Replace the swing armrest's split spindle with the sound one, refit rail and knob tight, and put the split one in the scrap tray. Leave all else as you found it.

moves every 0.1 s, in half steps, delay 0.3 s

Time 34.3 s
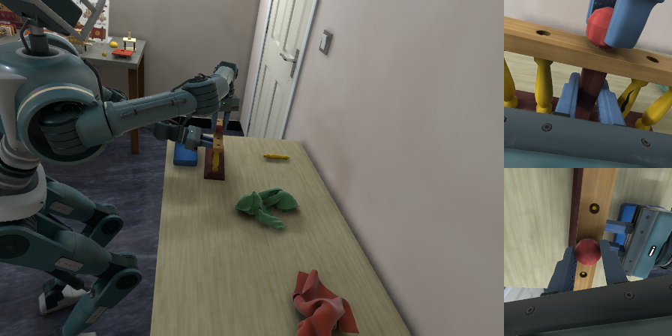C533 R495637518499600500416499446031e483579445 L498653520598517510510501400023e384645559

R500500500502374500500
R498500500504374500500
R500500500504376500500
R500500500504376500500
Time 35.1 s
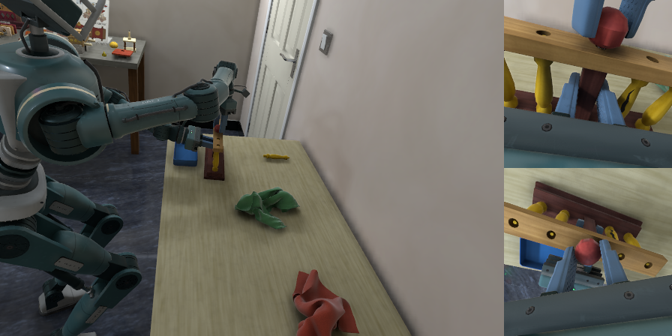C533 R495637519500600499570499428031e484583445 L498653520598517510510501401023e384645559

R500500498502374502500
R500500498502374502500
R500500498500376500500
R502500498500376500500
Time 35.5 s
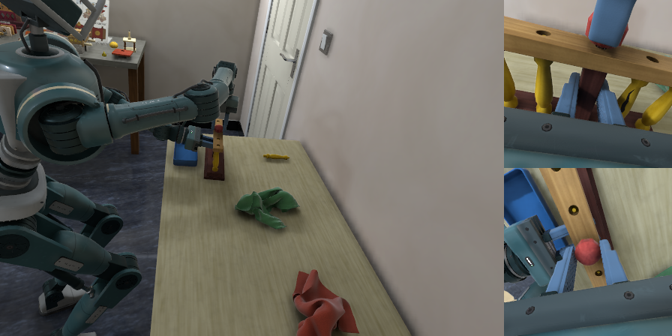C533 R495637519500600500600500509031e484583444 L498653520598517510510501400023e384645559

R502500500500376500500
R502500500500376500500
R502498500502376500500
R500498500502376500500
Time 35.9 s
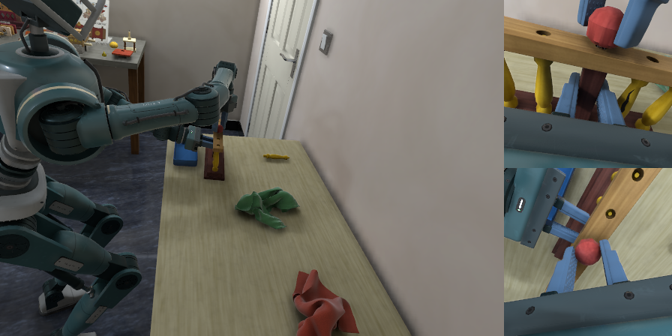C533 R495637518500600500556500583031e484585444 L498653520598517510510501400023e384645559

R500498500502376498500
R500498500500376498500
R500496500500386500500
R500496500500404500500
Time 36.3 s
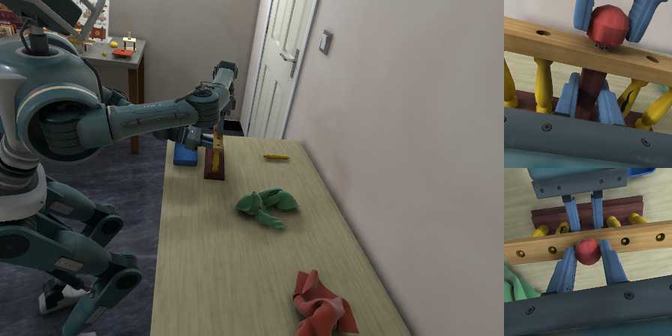C533 R495637518499600501460499592031e485586444 L499653520598517510510501400023e384645559

R500498500502434500500
R500500500500468500500
R500500500500492500500
hold
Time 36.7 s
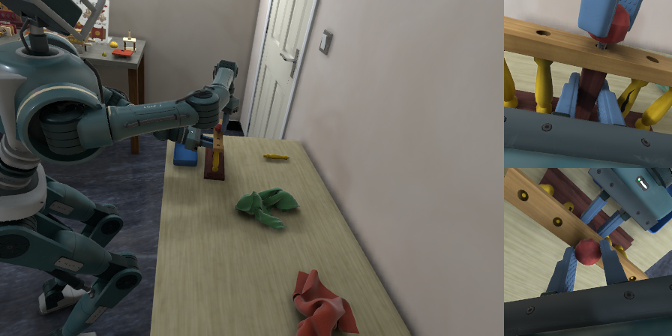C533 R495636518499600500411499546031e485587444 L499653520598517510510501400023e384645559

hold
R500498500
R500494500
R500488500
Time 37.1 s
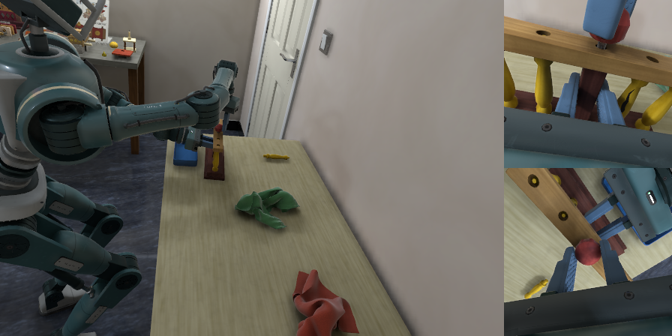C533 R495636518499600500406499533031e485587444 L499653520598517510510501400023e384645559

R500484500
R500478500
R498474498500504500500
R494472488500514500500
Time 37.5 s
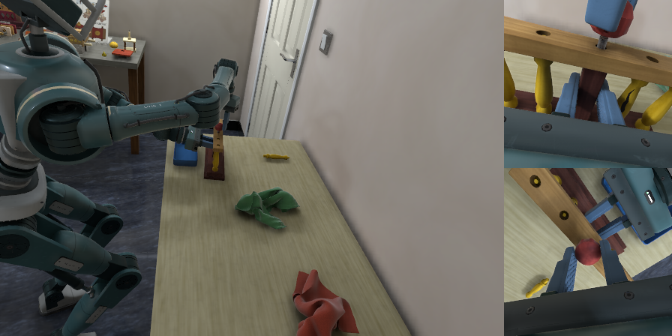C533 R495634518499600500406499533031e485586444 L499653520598517510510501400023e384645559

R487474474500528500500
R476480451500548500500
R466492429498566500500
R457514409498576500500e529494409
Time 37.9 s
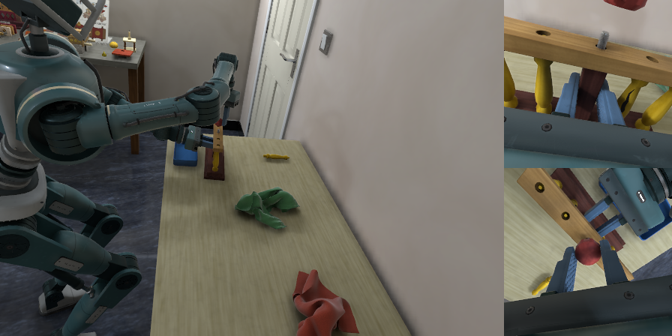C533 R494629517499600501408499539031e485584443 L499653520598517510510501400023e384645559

R451534397498580502500e527502399
R451554395498578502500
R453570403498572502500
R457588413498568502500
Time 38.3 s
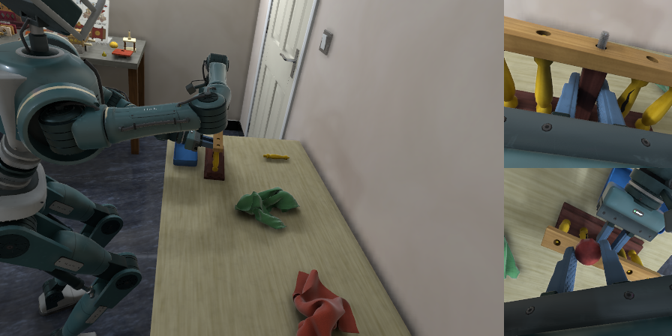C533 R486630501501600501436500577031e490582429 L499653520598517510510501400023e384645559

R462600421500564500500
R468602435500558500500
R474598451500550500500
R483584469500536502500
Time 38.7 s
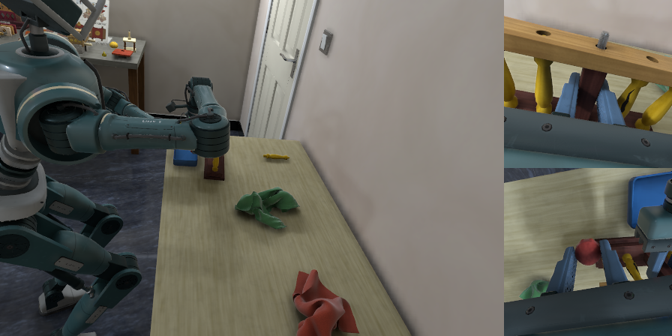C533 R476648480500600500487500599031e493589407 L498653520598517510510501400023e384645559

R489566480500524500500
R496546490500514500500e500514496
R500534496e500508500
R502524500
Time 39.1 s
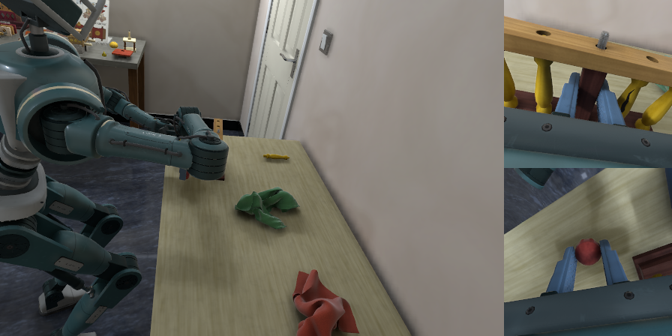C533 R472665473500600500515500599031e493598402 L498653520598517510510501400023e384645559

R500518500
R500512502
R500508502
hold
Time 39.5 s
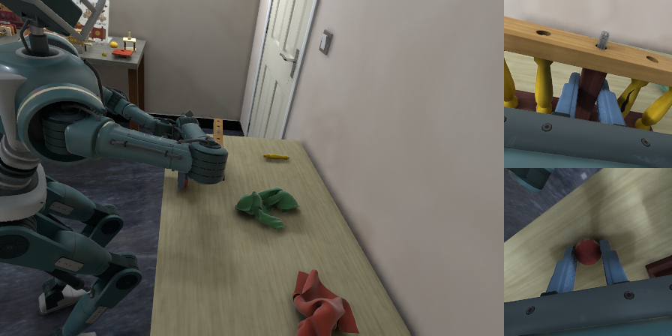C533 R472671472500600500518500598031e493599402 L498653520598517510510501400023e384645559

hold
R500500500
hold
hold
hold
R500500500500500500515
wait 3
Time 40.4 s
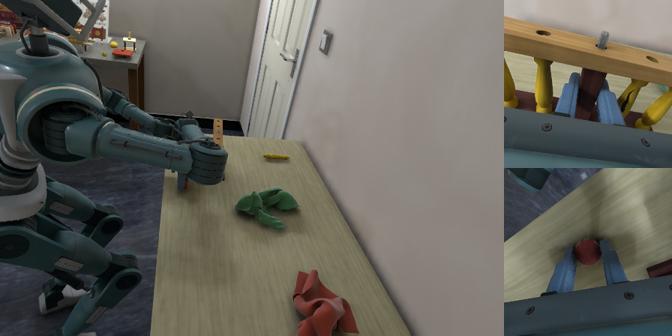C533 R472672472500600500517500598031e493600402 L498653520598517510510501400023e384645559

hold
R500496500
R500488500
R500478500
R502462504500506500500
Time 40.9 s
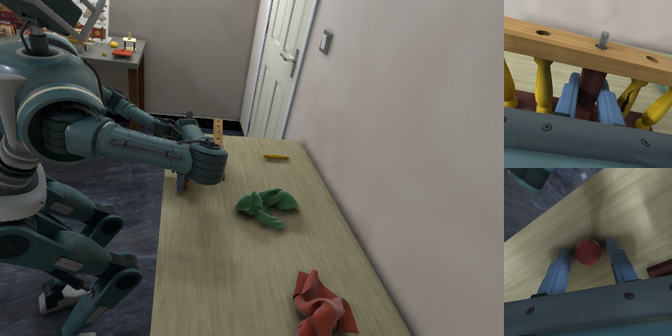C533 R472672472500600500517500598046e493600402 L498653520598517510510501400023e384645559

R506442512500514500500
R511422522500524500500
R517406535500534500500
R524398549500544500506
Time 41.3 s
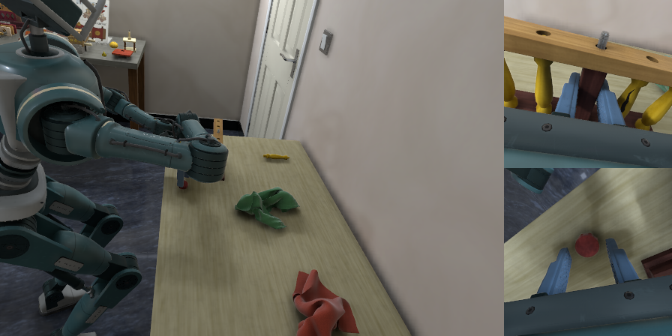C533 R472666473500600500520500598046e493598402 L498653520598517510510501400023e384645559

R530398563498552500500e496446556
R536404575498558500500e492446566
R541414587500560500500
R545430593500564500500
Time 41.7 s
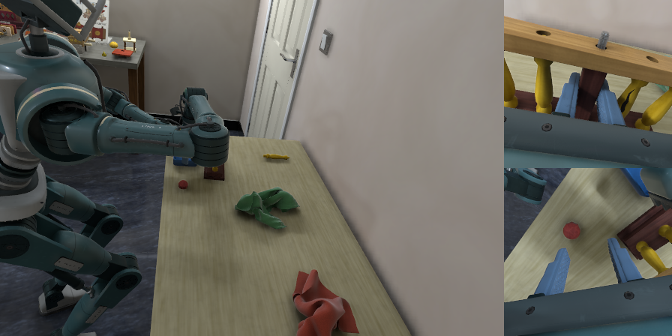C533 R477644483500600500550500587052e493587410 L498653520598517510510501400023e384645559

R549448603500570500500
R549468603500574500500
R545488591502572500500
R536506573502562498500
